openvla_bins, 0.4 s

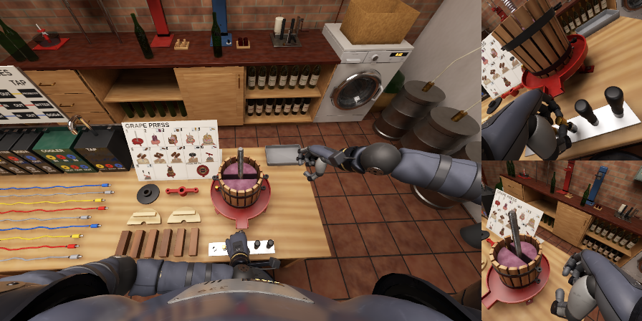R 198 33 597, -37 61 70, -26 -79 55, 14, tips 17 27 106, 17 67 107, 6 44 74, -10 40 66, -21 39 60. L 10 333 716, 8 52 85, 22 82 -52, 4, tips 18 -33 106, 19 -59 108, 6 -44 66, -10 -40 59, -21 -41 53. Base. Head 0 55. Camera 831, 0 -57 -82

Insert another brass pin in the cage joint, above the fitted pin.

128 128 128 128 128 128 35 128 128 128 128 128 128 128 128 128 128 128 128 128 128 128 103 79 94 128 133 135 0 128 128 128 128 128 128 128 128 128 128 128 128 127 128 127 128 128 128 128 128
